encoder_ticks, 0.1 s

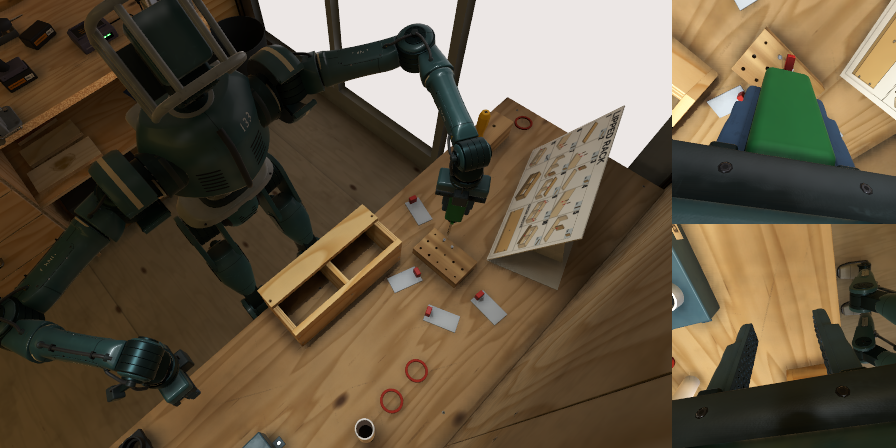R joints 77 78 -70 114 90 -98 -53, 386 -376 218, 0 -1 -100, -100 3 0, 50. L joints 107 53 -111 86 -80 84 -29, 512 335 210, 0 1 -100, 86 51 0, 42. Torso joints 442. Base. Camera 765 -205 1147, -40 28 -87, 69 72 -8
2925,2936,1251,3340,3073,929,1441,50,3261,2653,790,3023,1137,3004,1717,42,442,0,0,2048

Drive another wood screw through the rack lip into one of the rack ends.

2926,2936,1251,3343,3071,928,1444,50,3262,2654,790,3024,1137,3005,1717,32,442,0,0,2048
